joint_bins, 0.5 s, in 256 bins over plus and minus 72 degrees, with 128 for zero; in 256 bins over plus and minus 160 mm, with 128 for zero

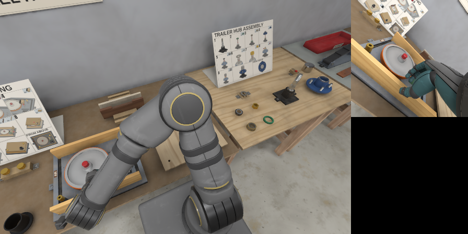R joints 4 31 79 134 -86 68 132, 279 286 892, 8 3 -100, 100 -4 8, 26, tips 13 20 105, 18 59 105, 3 58 105. Torso joints 517. Base. Camera 8 128 1483, 57 -26 -78, -41 -91 0

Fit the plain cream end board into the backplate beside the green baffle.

164 134 129 122 117 112 98 83 128 128 128 128 128 128 128 128 128 128 128 128 128
